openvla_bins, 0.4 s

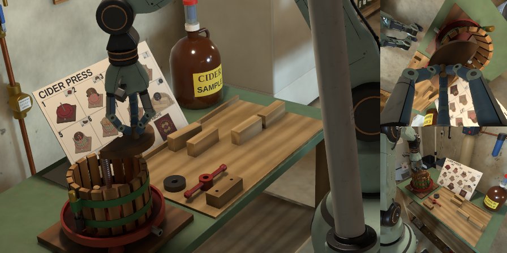R -120 1 1296, 9 89 45, -85 -18 50, 10, tips 0 -14 145, 11 6 144, -11 6 145. Base. Camera 865, -8 -88 -46

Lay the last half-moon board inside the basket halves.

99 141 121 130 150 139 1 128 128 128 128 128 128 128 128 128 128 128 128
